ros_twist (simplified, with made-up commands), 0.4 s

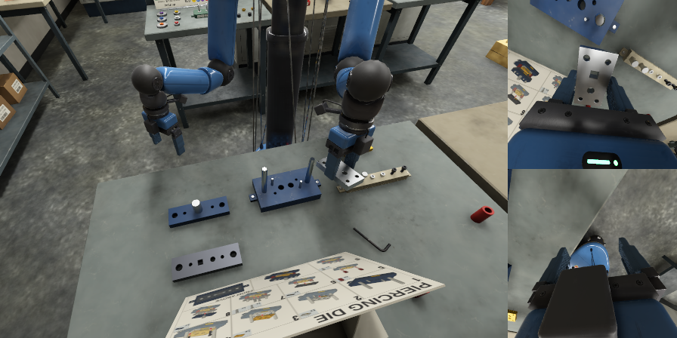R 428 -416 91, 6 -4 -100, -50 -87 0, 94. L 599 85 171, 15 -3 -99, -53 84 -10, 56. Base. Camera 989 -113 645, -64 -3 -77, -2 100 -3

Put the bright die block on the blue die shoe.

right_twist: {linear: {x: 0.000, y: 0.000, z: 0.000}, angular: {x: 0.00, y: 0.00, z: 0.00}}
right_gripper: {position: 0.094}
left_twist: {linear: {x: -0.037, y: -0.130, z: 0.004}, angular: {x: -0.23, y: 0.06, z: 1.28}}
left_gripper: {position: 0.046}
cmd_vel: {linear: {x: 0.000, y: 0.000}, angular: {z: 0.000}}
